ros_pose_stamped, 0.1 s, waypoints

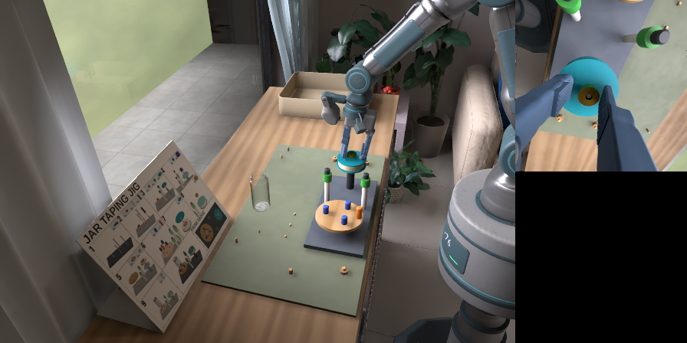R 417 -239 154, 12 -5 -99, 95 -29 13, 39. Base. Camera 677 840 856, 1 -82 -57, -100 4 -8
pose: {position: {x: 0.4173, y: -0.2386, z: 0.1541}, orientation: {x: 0.802, y: 0.593, z: 0.036, w: 0.056}}
gripper: {position: 0.0386}
base: {forward: 0.0000, left: 0.0000, turn_left: 0.000}

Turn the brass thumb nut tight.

pose: {position: {x: 0.4165, y: -0.2272, z: 0.1543}, orientation: {x: 0.548, y: 0.834, z: 0.052, w: 0.039}}
base: {forward: 0.0001, left: 0.0001, turn_left: 0.001}
